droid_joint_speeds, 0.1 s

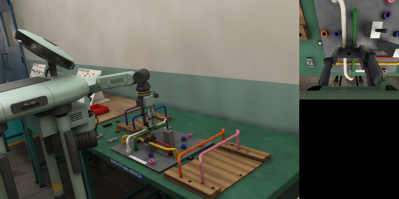R joints -67 112 68 122 60 95 -60, 588 -6 116, 0 0 -100, 0 -100 0, 55. Torso joints 602. Base. Camera -290 -1213 652, 58 77 -27, 77 -62 -13

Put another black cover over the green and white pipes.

[0.00, -0.03, 0.05, 0.04, 0.05, -0.04, -0.01, 0.62, 0.000, 0.000, 0.000, 0.00]
